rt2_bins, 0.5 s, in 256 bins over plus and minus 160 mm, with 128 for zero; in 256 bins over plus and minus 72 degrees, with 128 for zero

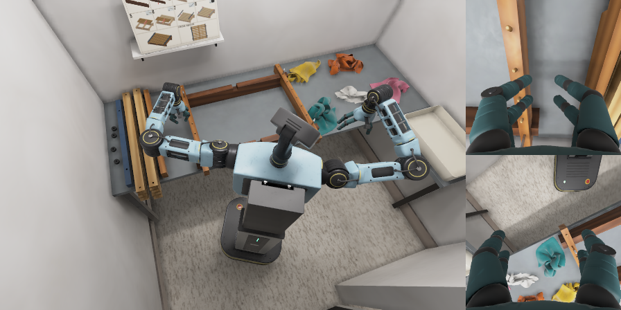R 362 -349 315, 0 0 -100, 0 100 0, 112, tips 19 -66 131, 19 66 131, -19 66 131, -19 -66 131. L 366 524 153, 0 -2 -100, -48 88 -1, 33, tips 19 24 131, 19 -25 131, -19 -25 131, -19 25 131. Base. Camera -385 110 1245, 47 7 -88, 18 -98 2

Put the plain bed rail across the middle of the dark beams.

0 128 128 128 128 128 128 0 128 128 128 128 128 128 128 128 128 128 128 128 114 213 100 128 128 128 173 128 128 128 128 128 128 128 129 128 128 126 127 128 128 128
